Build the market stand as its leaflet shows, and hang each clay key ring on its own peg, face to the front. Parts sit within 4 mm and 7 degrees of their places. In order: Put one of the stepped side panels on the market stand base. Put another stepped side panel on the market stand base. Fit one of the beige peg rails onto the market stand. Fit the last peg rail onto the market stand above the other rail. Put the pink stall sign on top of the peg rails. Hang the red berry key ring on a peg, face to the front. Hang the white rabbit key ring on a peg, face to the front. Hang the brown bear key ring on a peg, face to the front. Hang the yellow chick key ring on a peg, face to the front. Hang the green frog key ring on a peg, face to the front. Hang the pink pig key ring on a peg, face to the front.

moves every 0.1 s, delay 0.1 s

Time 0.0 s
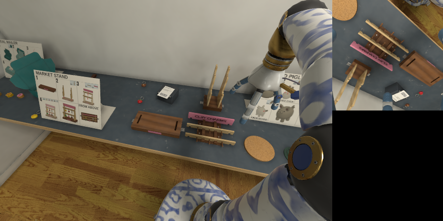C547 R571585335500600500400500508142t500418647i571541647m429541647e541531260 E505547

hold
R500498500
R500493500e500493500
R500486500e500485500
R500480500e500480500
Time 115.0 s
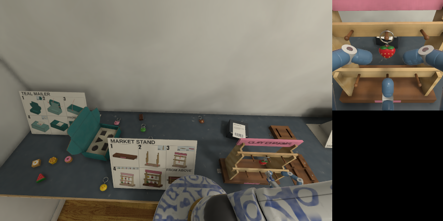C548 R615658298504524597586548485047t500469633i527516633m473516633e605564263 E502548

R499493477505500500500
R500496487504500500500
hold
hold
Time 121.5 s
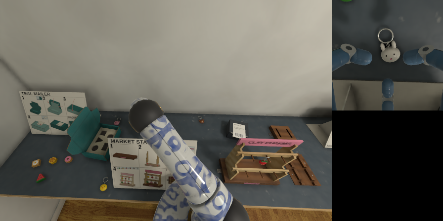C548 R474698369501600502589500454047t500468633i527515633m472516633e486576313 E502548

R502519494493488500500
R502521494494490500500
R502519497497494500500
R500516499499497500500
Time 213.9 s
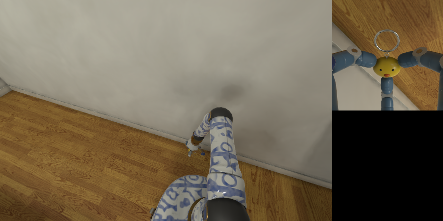C548 R547754375494599508401495485032t500475632i521511632m480511632e555613342 E502548

R500479500e500479500
R500477500t500502500i497498498m503498499e500477500
R500477500i497499499m503499499e500477500
R500478500e500478500
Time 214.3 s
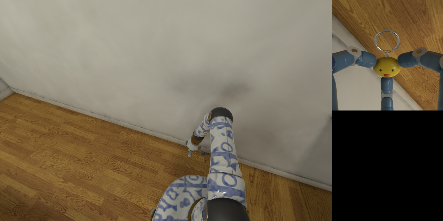C548 R547754375494599508401495485032t500475632i521511632m480510632e555614341 E502548

R500478500e500478500
R500479500e500479500
R500477500i498498499e499477500
R500479500e500479500
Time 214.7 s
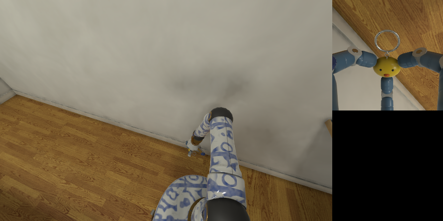C548 R547754375494599508401495485031t500475632i520512632m480511632e555615342 E502548

R500480500e500480500
R500477500e501478500
R500477500e500477500
R500478500e500478500
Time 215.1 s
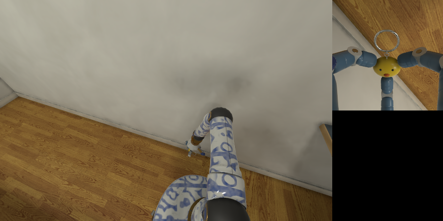C548 R547754375494599508401495485031t500475632i521511632m480511632e555614341 E502548

R500479500e500479500
R500478500e500478500
R500478500e500478500
R500480500e500480500
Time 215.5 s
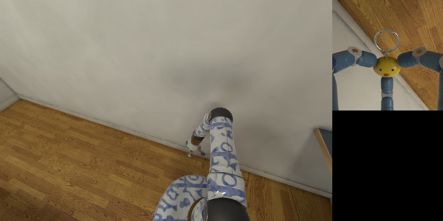C548 R547754375494599508401495485031t500475632i521511632m480511632e555615341 E502548

R500483500e499483501
R500486500e499486501
R500489500e501489500
R500493500e501492499
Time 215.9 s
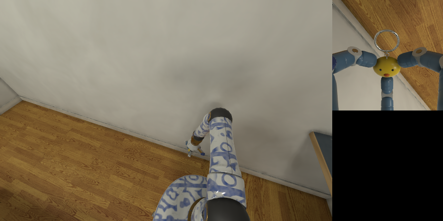C548 R547755375494599508401495485031t500475632i521511632m480511632e555616342 E502548

R500496500
hold
hold
R500497500e500497500
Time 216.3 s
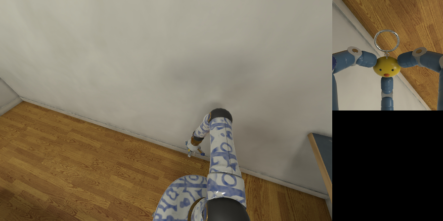C548 R547755375494599508401495485031t500475632i521511632m480511632e555616341 E502548

R500492500e500493500
R500486500e500486500
R500481500e500481500
R500476500e500476500
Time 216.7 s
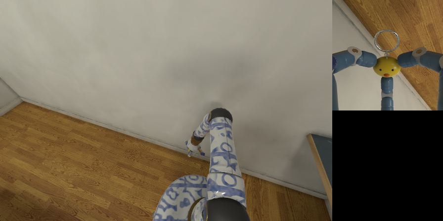C548 R547755375494599508401495485031t500475632i521511632m480511632e555616342 E502548

R500476500e500476500
R500478500e500478500
R500478500e500478500
R500477499e500477500
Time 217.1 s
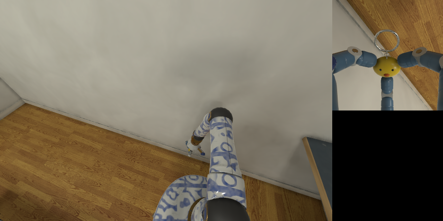C548 R547754375494599508401495485031t500475632i521511632m480511632e555615341 E502548

R500476500e500476500
R500477500e500477500
R500478500e501479500
R500479500e500479500
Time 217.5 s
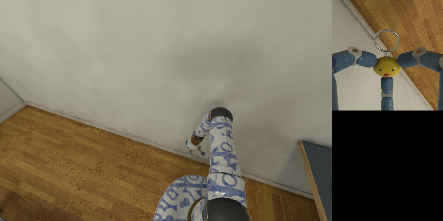C548 R547754375494599508401495485031t500475632i521511632m480511632e555613342 E502548

R500479500e500479500
R500480500e500480500
R500485500e499484500
R500491500e499491501
